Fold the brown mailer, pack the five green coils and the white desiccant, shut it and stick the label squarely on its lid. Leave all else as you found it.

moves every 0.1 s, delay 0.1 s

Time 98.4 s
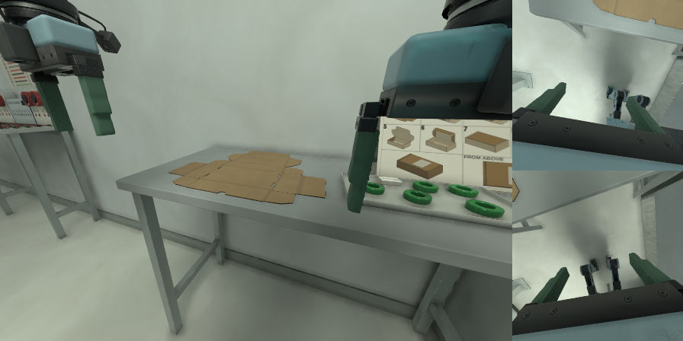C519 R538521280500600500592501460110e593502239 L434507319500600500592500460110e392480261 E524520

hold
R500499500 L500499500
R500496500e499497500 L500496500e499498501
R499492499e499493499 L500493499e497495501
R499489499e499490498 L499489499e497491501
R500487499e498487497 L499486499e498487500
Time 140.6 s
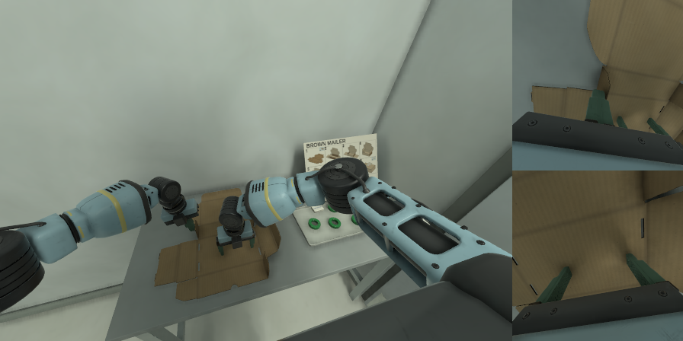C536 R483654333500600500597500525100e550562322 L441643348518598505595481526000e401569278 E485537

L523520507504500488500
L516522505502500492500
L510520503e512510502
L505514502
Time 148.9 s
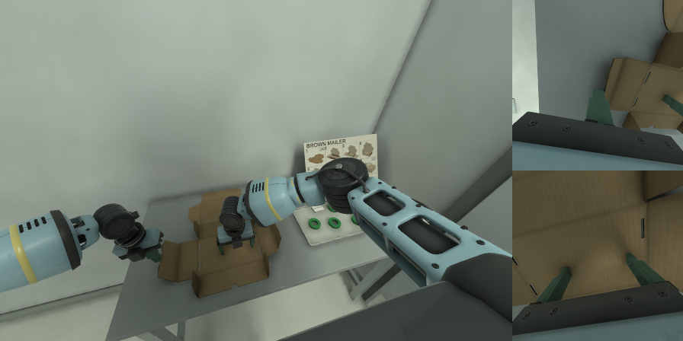C536 R483654334500600500597500525100e550563322 L421642320517598505595482526000e374564255 E485537

L517510506504500486500
L510517504502500491500
L504521502500500500500
L499521500498500509500
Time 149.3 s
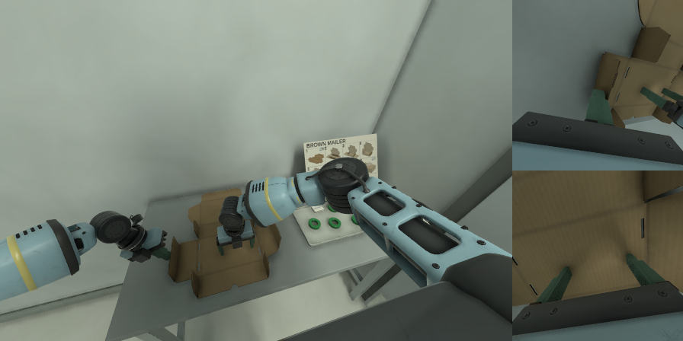C536 R483654333500600500597500525100e550562322 L428645322537592510589462524000e374569252 E485537

L497519499496500515500
L495517499495500517500
L496514499495500518500e517495523
L497510501495500518500
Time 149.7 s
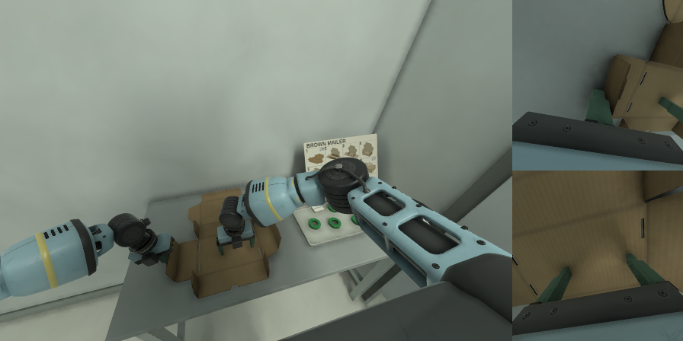C536 R483654333500600500597500525100e550562322 L427653321520598505595480525000e378570258 E485537

L504505503497500514500
L511502504498500508500
L510501503
L507500503
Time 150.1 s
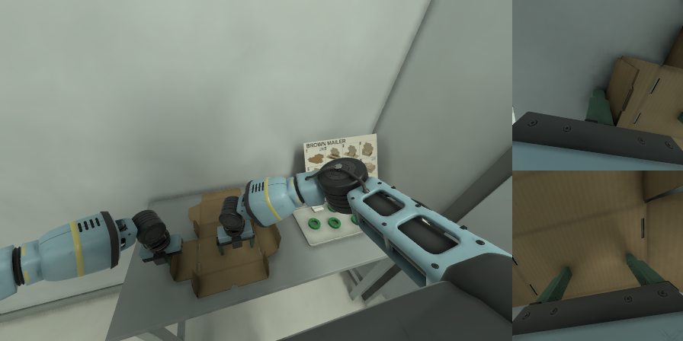C536 R483654334500600500597500525100e550563322 L428655322500600500596500526000e385569266 E485537

L506495502
L507489503
L509484503
L511481504
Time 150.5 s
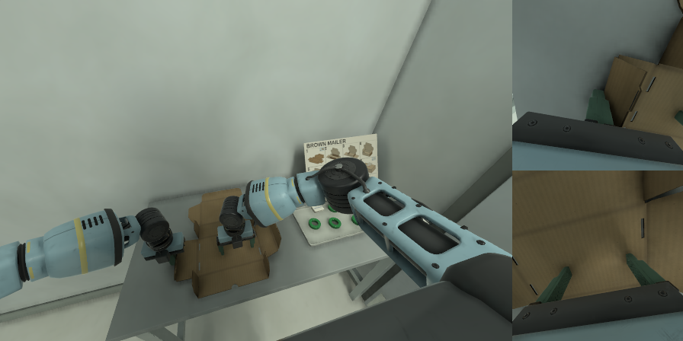C536 R484654334500600500597500525100e550562322 L429653322499600499597501526000e386568267 E485537

L515479505
L519480506
L522483507
L524489507e511494512
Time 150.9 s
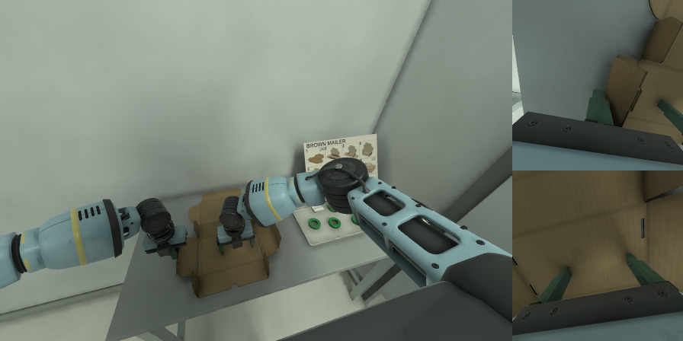C536 R483654334500600500597500525100e550563322 L433644323499600499597501526000e386564269 E485537

L525496508
L522501507
L513501504
L503501501
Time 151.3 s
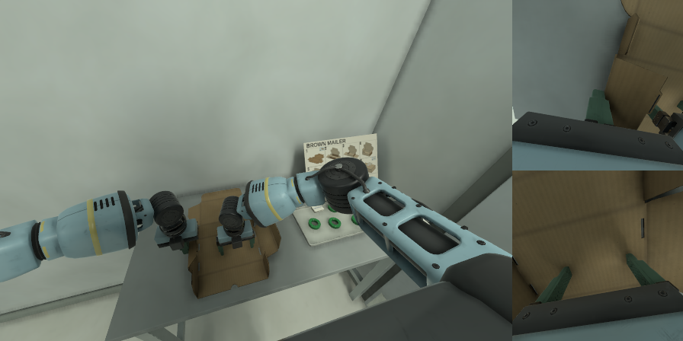C536 R483654333500600500597500525100e550562322 L443641325500600499597500526000e391563273 E485537

L492500499
L482499496
L478499495
L478499493500502500500
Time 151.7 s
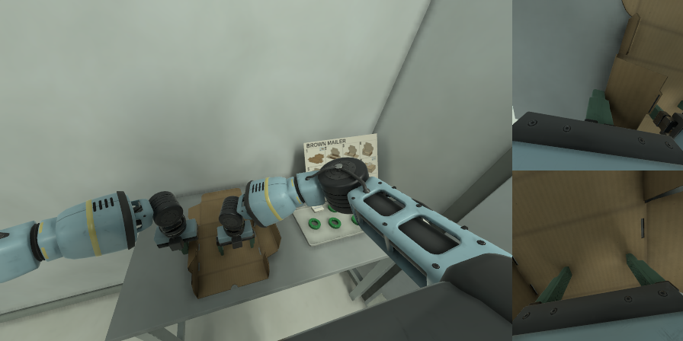C536 R483654333500600500597500525100e550562322 L440641325500600500597500526000e389563272 E485537

L482499489500509500500
L485499485500515500500e485493486
L492500481500518500500e486493487
L498500479501519500500e488495488
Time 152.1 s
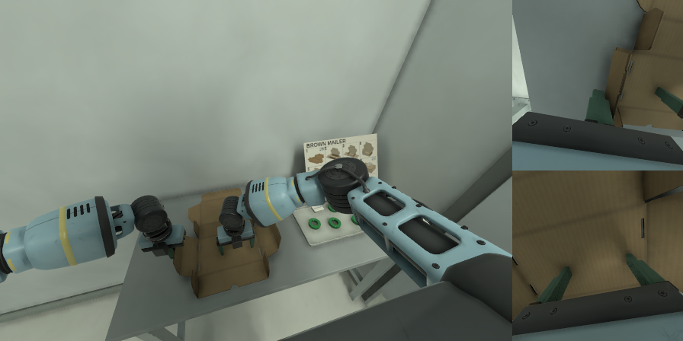C536 R483654333500600500597500525100e550562322 L432640320500600500599500514000e383561266 E485537

L503501478500519499500
L505500479500519499500
L506501478500519500500
L506501478500519500500
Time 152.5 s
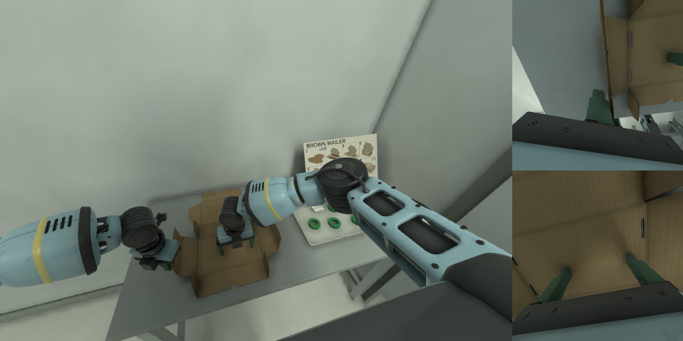C536 R483654334500600500597500525100e550563322 L433640310501600501599499485000e378560262 E485537

L506500479500518499500
L506500479500518499500
L506501479501519500500
L507501479501519500500e496496496
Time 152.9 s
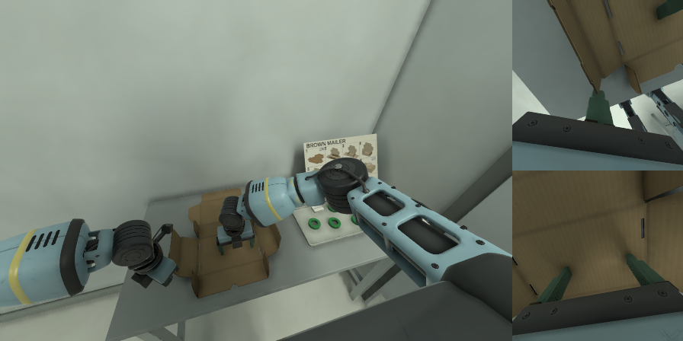C536 R483654334500600500597500525100e550563322 L436640301502600501591499459000e375560258 E485537

L509501479500519499500
L510502481500519499500
L513505484500518500500
L517506488500518500500
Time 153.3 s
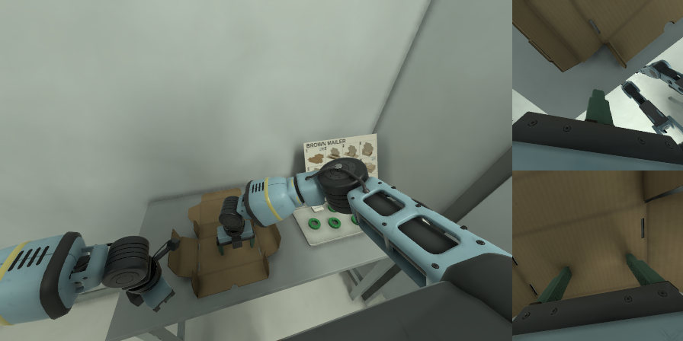C536 R483654333500600500597500525100e550562322 L439640292503600502575499434000e374559257 E485537

L520508494500519499500
L520509499500519499500
L520509504500519500500
L521509506501518500500e518503519
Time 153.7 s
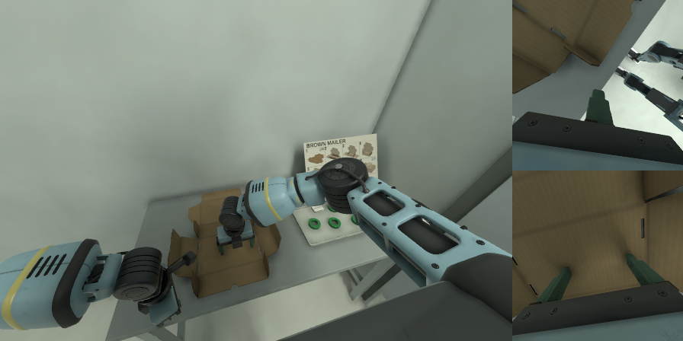C536 R483654333500600500597500525100e550562322 L448643288504600501554499416000e378561261 E485537

R500511499500500499500 L521510506501518499500e518502518
R500513499501501498500 L519509506500517499500
R500514500 L511506504500511499500
L503502502
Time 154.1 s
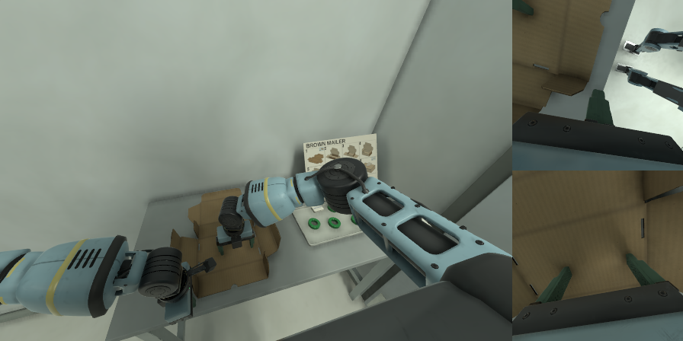C536 R483654334500600501597500525100e549563322 L456647291504600501529500404000e386563269 E485537

hold
L499500502500500500500
L499500503
L497500509
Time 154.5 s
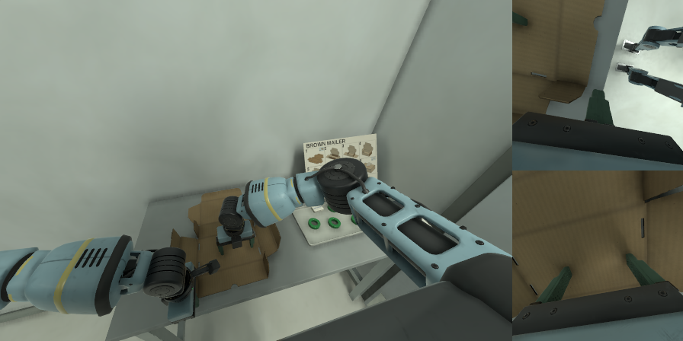C536 R483654334500600501597500525100e549563322 L457648291505600501526500403000e387563270 E485537

L495500515
L496497514
L498494509
L498493507
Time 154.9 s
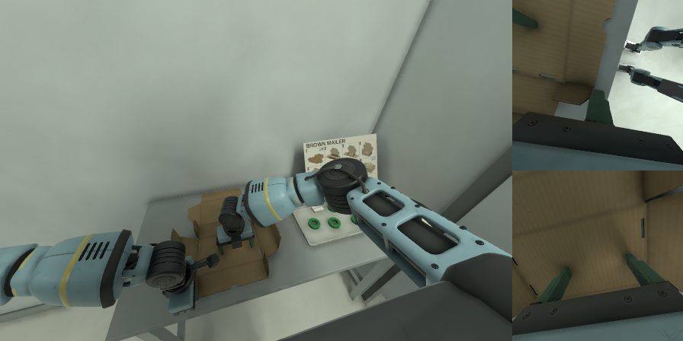C536 R483654334500600501597500525100e549563322 L456647295505600501526500403000e387562270 E485537

L497492508
L496491511
L496490514
R501514499 L495490518
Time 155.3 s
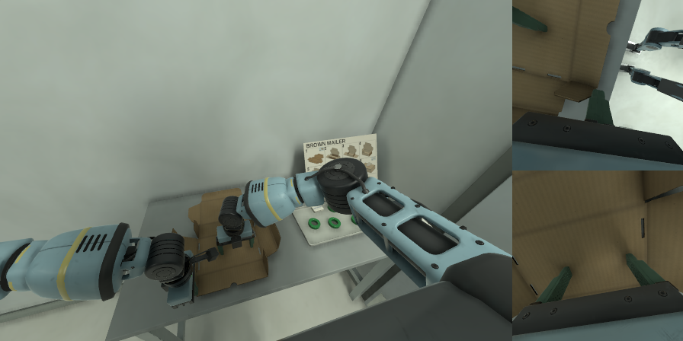C536 R483654334500600501597500525099e549563322 L456644297505600501526500403000e387560271 E485537

L494491522
L493493525
L493497527
L492502527
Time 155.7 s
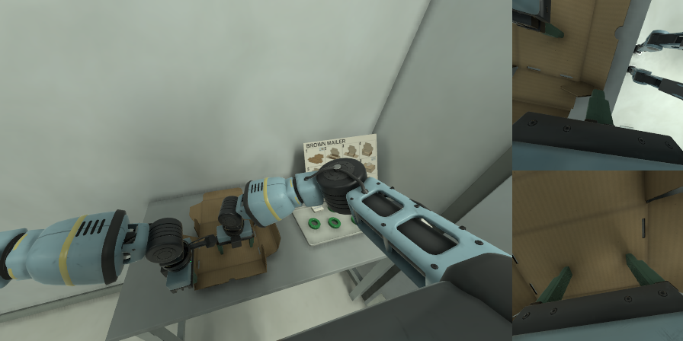C536 R482654334500600501597500524099e549563322 L454639304505600500526499403000e387558272 E485537

L492507526
L493511522e507502506
L494513517
L496513509
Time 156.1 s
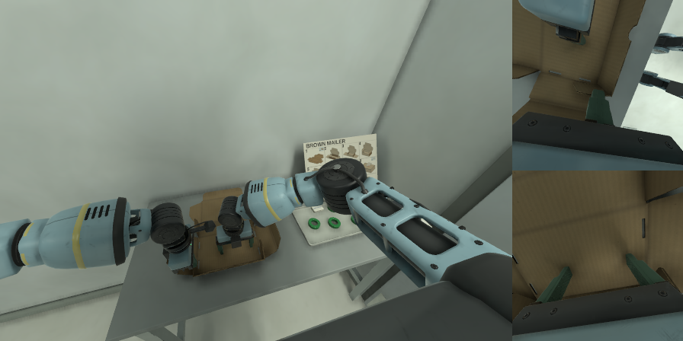C536 R482654334500600501597500524099e549563322 L452638314505600502526500403000e389557273 E485537

L497508503499500500518
L497492503
L496476510499500500540
L493477527500500500540
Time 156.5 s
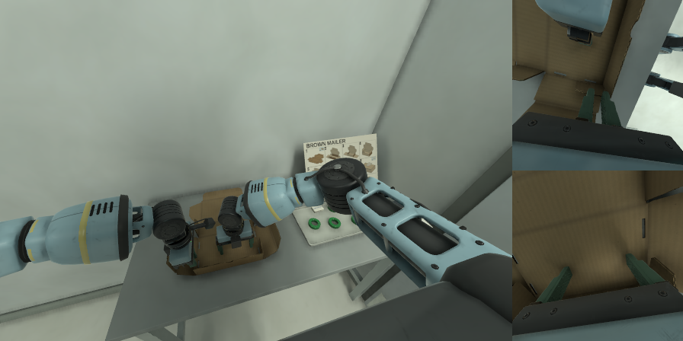C536 R483654334500600501597500524099e549563322 L450637316505600501526500403018e389556274 E485537

L490492541500500500540
L488500547499500500540
L487503548500500500540e522503515
L488508546500500500535
